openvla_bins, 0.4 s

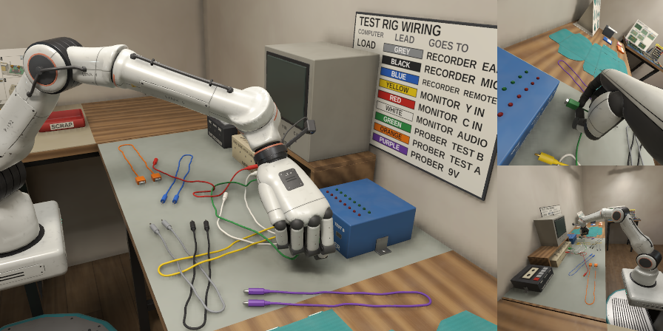R 119 170 827, 13 88 45, 42 36 -83, 0, tips 24 54 154, 27 77 157, 10 64 92, -14 60 82, -31 58 74. Base. Camera 519, 0 -92 -40

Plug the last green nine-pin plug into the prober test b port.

124 131 139 135 130 137 0 128 128 128 128 128 128 128 128 128 128 128 128 128 128 128 128 128 128
